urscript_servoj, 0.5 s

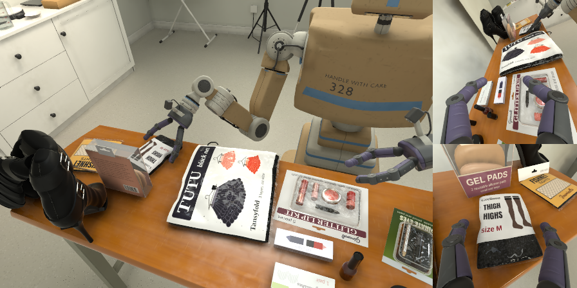R joints 36 7 36 124 29 -93 49, 472 -568 25, 75 -38 -54, -45 -89 0, 126, tips 0 -74 146, 0 74 147. L joints 82 16 -37 92 -69 -11 140, 530 -29 162, 35 -86 -38, -89 -17 -43, 65, tips 0 41 146, 0 -40 146. Torso joints 233. Camera 969 -143 595, -67 -30 -68, -36 93 -7
servoj([0.6238, 0.1175, 0.6220, 2.1586, 0.5028, -1.6237, 0.8509]) # right
rq_move(0) # right
set_thumb([0.000, -0.074, 0.146]) # right
set_index([0.000, 0.074, 0.147]) # right
servoj([1.4330, 0.2868, -0.6384, 1.6029, -1.1997, -0.1961, 2.4445]) # left
rq_move(124) # left
set_thumb([0.000, 0.041, 0.146]) # left
set_index([0.000, -0.040, 0.146]) # left
set_torso([0.233])

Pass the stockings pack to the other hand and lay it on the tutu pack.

servoj([0.6320, 0.0697, 0.6558, 2.1422, 0.5088, -1.5814, 0.7916]) # right
set_thumb([0.000, -0.070, 0.146]) # right
set_index([0.000, 0.070, 0.147]) # right
set_thumb([0.000, 0.040, 0.146]) # left
set_index([0.000, -0.041, 0.147]) # left
